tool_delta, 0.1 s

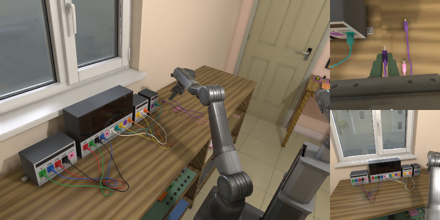R 130 750 1410, -36 91 22, 52 0 85, 10. Base. Camera 851, 6 52 85, 99 -11 0

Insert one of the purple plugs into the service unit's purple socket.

R504453498499500502490 B500500500
